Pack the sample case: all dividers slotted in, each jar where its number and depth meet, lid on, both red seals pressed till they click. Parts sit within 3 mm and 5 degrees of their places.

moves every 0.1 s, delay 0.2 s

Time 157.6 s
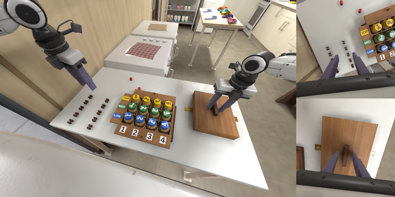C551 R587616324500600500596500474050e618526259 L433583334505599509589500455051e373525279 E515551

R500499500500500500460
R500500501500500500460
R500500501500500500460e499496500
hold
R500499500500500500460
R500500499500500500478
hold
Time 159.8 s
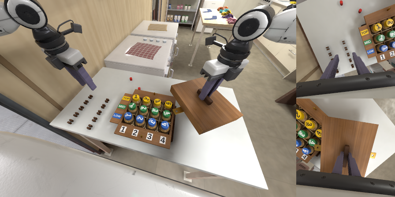C551 R559588322500600500593500537015e609513264 L433583334505599509589500455051e373525279 E515551

R458494497500481500500e477497516
R458496497500481500500e475499517
R458497497500482501500e474499516
R458498497500482501500e473499515
R458498497501482500500e472500514
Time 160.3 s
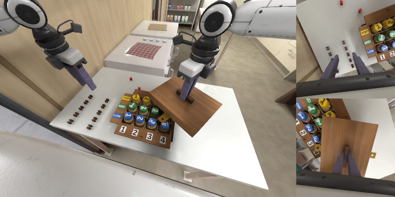C551 R536586320500600499574500567015e597511273 L433583334505599509589500455051e373525279 E515551

R458500497501481500500e470502514
R458501497500481500500e469503513
R459504497500482501500e468506513
R461507497500482501500e470506510
R469511497500485500500
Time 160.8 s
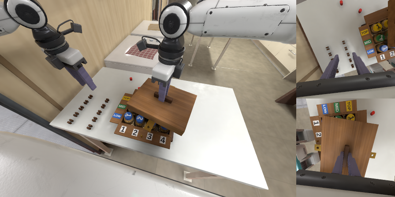C551 R513586318500600499546500589015e580511281 L433583334505599509589500455051e373525279 E515551

R479513498500488500500
R490509499
R498503500501498501500
hold
R500498500500500500500
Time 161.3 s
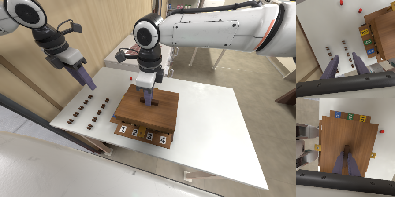C551 R501591317500600500526501596015e569515285 L433583334505599509589500455051e373525279 E515551

R500498500
R500500500
R500508499
R500515499500500499500
R500517499
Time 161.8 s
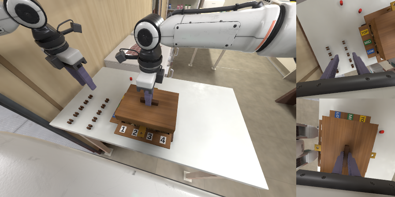C551 R501593317500600500526500597015e569516286 L433583334505599509589500455051e373525279 E515551

R500515500
R500512500
R500509500
R500505500
hold
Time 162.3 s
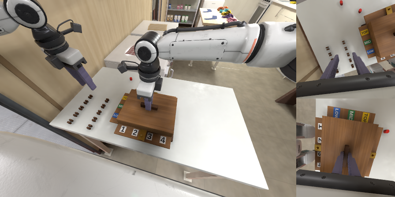C551 R501601317500600500526500597015e568520287 L433583334505599509589500455051e373525279 E515551

hold
R500502500500500500535 L505497509501499500485
R500500500 L511495520502498499500
R500490500500501500500e500492498 L519502532503498499500
R502479499500503500500e503486496 L523511541504497499500
R511474497500508501500e512483494 L525517545505496498500
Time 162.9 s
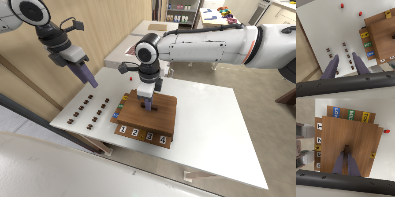C551 R501601317501600500526500597019e568519287 L437582340505599511590500457051e378521285 E515551

R521477494500514501500 L526520545505496498500
R528482492501518501500 L526521544505496498500e527497527
R530486491501519501500 L525522544506496498500e529499526
R531488490501518501500 L525524543506496498500e530503525
R532489491501518500500 L524525542505496498500e532507525
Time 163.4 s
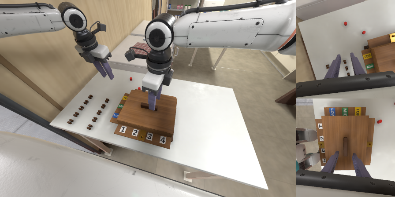C551 R511589315499600502547499588050e581511281 L450592363507598519593501463036e393518301 E515551

R533490491500518500500 L524527542505496498500e532511523
R533491490500518501500 L523528542506496498500e533516522
R533493490501518501500 L522530540506497498500e534518520
R532493490501518500500 L521530537505497498500
R532493491501519500500 L515527528504497498500
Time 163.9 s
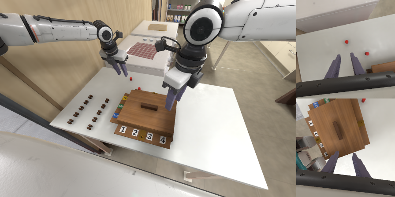C551 R528584309498600504574499567050e598507271 L463607386508596527595501470036e412525314 E515551

R533494490500519501500 L509523517504497499500
R534495490500518501500 L504513508
R534496490501518500500e523497474
R534497490501518500500e521498473
R533498490501518501500e521502473
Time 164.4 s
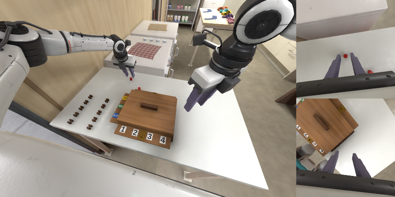C551 R544581305498600507592499540050e609506260 L469618396508594532597501474036e420531317 E515551

R534500490501518501500e520505473
R533503491501518500500e518506474
R527507492500516500500e514508480
R519511494500513500500e510508486
R510508497500507500500e505504493
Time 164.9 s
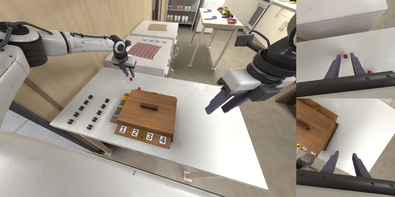C551 R564581299499600510600500504050e622508243 L469618396508594533597501474036e420531317 E515551

hold
hold
R500500501
L500502501
L499510501500500499500
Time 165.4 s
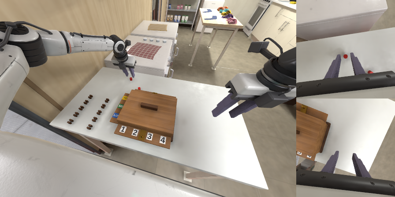C551 R568583298500600510600501495050e624509241 L469618396508594533597501474036e420531317 E515551

L499518501
L498520500
L500515500
L500508500
hold
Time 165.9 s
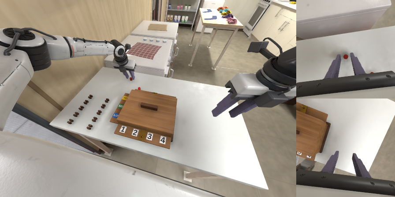C551 R568583298500600510600500495050e624509241 L469624397509594533597500474036e420535317 E515551

hold
L500500500500500500478
hold
hold
hold
hold
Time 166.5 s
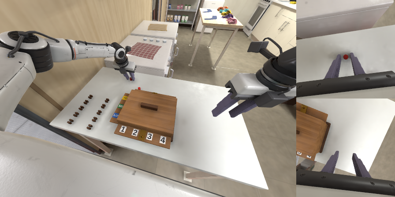C551 R568583298500600510600500495050e624509241 L469626397509594533597500474023e421536318 E515551

hold
L501498499500500500496
L503488497
L506477493e497483499
L515472481e495476497
L525472469e495475496
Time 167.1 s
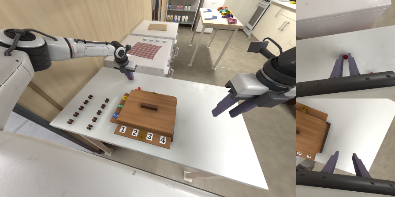C551 R568583298500600510600500495050e624509241 L470622396509594533597500474017e420535317 E515551

L531475462e498476496
L533478460
L534481460
L535483460
L535485459e514482499
